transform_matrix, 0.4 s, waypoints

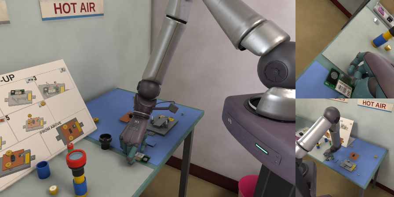R 364 -189 778, -1 -1 -100, 64 77 -2, 29, tips 16 16 107, 16 78 107, 6 43 75, -10 40 66, -21 39 59. Base. Camera 489 396 1273, -23 -88 -42, -97 25 2
matrix: -0.768 0.640 -0.013 0.364 0.640 0.768 -0.012 -0.189 0.002 -0.018 -1.000 0.778; gripper: 0.029; thumb: 0.016 0.016 0.107; index: 0.016 0.078 0.107; middle: 0.006 0.043 0.075; ring: -0.010 0.040 0.066; little: -0.021 0.039 0.059
base: 0.000 0.000 0.000

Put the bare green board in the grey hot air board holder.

matrix: -0.768 0.640 -0.015 0.364 0.641 0.768 -0.012 -0.189 0.004 -0.019 -1.000 0.775; gripper: 0.021; thumb: 0.017 0.022 0.106; index: 0.017 0.073 0.108; ring: -0.009 0.040 0.066; little: -0.021 0.039 0.060
